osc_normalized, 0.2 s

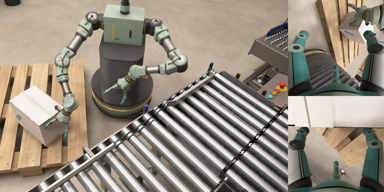R 608 -383 329, 22 -42 -88, -33 81 -48, 142, tips 0 -81 147, 70 41 147, -71 41 146. L 441 -22 541, 19 -60 -78, 51 -62 60, 142, tips 0 82 146, 71 -41 146, -72 -41 146. Camera 1605 126 1788, -69 3 -73, -5 99 9

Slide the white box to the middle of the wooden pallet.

[-0.074, -0.198, 0.001, 0.017, -0.017, -0.083, -1.00, 0.000, -0.009, 0.000, 0.000, 0.000, 0.000, 0.000, 0.000, 0.000, 0.000, 0.001, 0.000, 0.000, 0.000, 0.000, -0.99, 0.000, 0.000, 0.000, 0.000, 0.000, 0.000, 0.000, 0.000, 0.000]
